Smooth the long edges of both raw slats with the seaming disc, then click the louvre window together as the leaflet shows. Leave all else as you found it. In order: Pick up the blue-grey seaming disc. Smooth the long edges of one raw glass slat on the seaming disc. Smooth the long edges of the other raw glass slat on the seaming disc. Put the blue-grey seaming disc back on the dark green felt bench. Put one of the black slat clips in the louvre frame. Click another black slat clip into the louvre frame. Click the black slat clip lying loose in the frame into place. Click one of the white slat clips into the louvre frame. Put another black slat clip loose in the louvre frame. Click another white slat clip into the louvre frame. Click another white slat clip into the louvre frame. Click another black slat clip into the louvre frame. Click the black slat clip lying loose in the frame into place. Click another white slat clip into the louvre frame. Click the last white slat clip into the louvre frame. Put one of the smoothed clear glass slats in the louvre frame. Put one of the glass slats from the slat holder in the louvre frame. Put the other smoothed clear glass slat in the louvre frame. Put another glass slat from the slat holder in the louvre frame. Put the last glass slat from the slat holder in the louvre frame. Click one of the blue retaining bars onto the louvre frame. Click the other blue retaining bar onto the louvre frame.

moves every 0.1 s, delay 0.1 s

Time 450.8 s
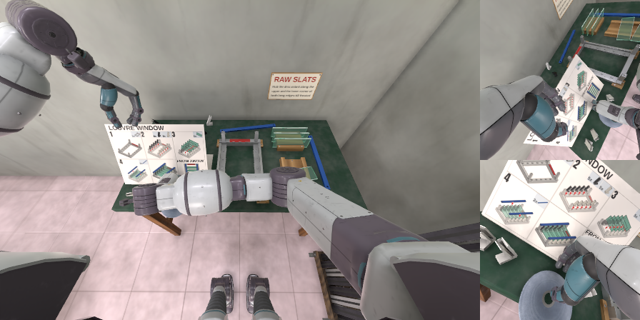C555 R421676322501600500499500600046t522525653i534591655m509591654e536624308 L400589345479591464457458420026t521465653i533419655m509419654e335570260 E500554

R500508501t500505500i500495500m500496500 L507502458
L503513463
Rt500505500i500495500m500496500 L500512476
Rt500504500i500499500m500496500
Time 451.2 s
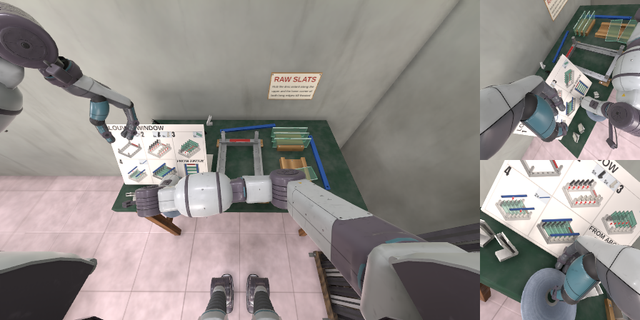C555 R421678322500600500499500600039t522528653i534587655m509588654e536624307 L403591329479591464458458420026t521465653i533419655m509419654e329562247 E500554

Rt500501500i500500499m500495500
Rt500505499i500497499m500499499 L500501502
Rt500507498i499496499m500499499
Ri499496500m500499499
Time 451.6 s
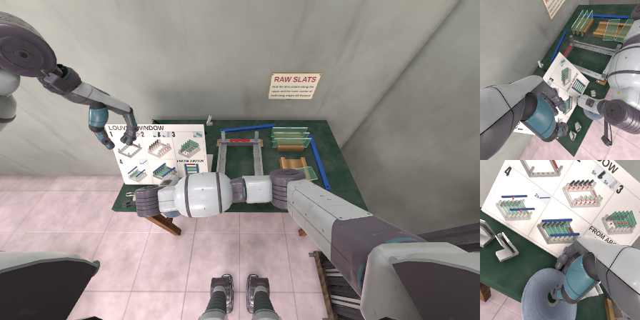C555 R421678322500600500499500600037t521528653i534586654m509586654e536624307 L403591328480591463458458420026t521465653i533419655m509419654e329562246 E500554

Rt501507499m500497500
hold
Rt501503500i500498500m500499500
Rt500501500i500501500m500500499
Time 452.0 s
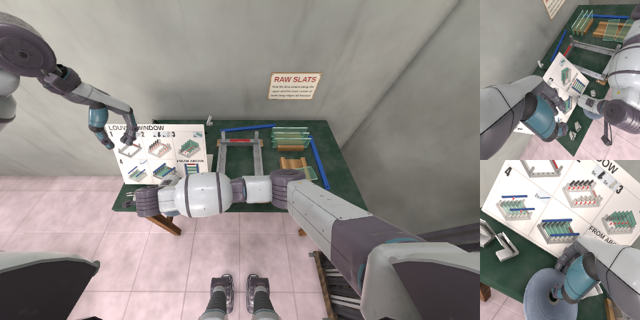C555 R421678322500600500499500600034t521531653i533584654m509586655e536624307 L403591328480591463458458420026t521465653i533419655m509419654e329562247 E500554

Rt500499500i500502500m500501499
Rt500498500i500503500
Ri500503500m500502500
Rt500497500i500503500m500502500
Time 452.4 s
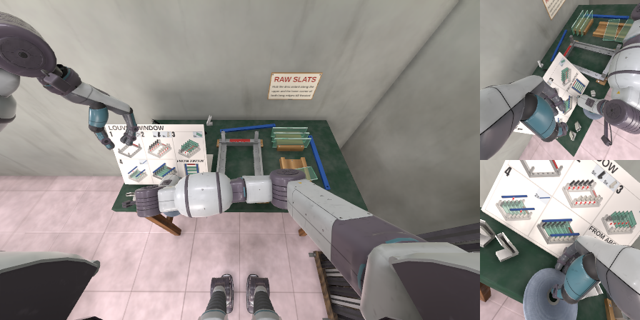C555 R421678322500600500499500600036t521530653i533586654m509587654e536624307 L403591328480591463458458420026t521465653i533419655m509419654e329562247 E500554

Rt500496500i500504500m500503500
Rt500495500
hold
hold
